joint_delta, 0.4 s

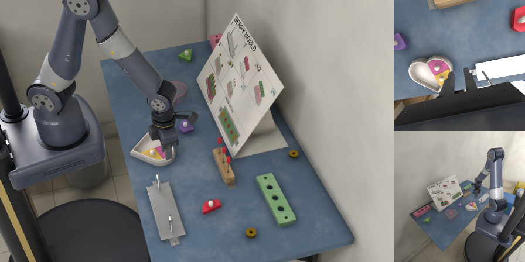R joints 39 32 113 0 35 145, 319 -207 888, 0 1 -100, -8 -100 -1, 24. Torso joints 523. Base. Camera -51 -1261 2063, 29 65 -70, 90 -43 -3

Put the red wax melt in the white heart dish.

R584590305496606512500 B500500500
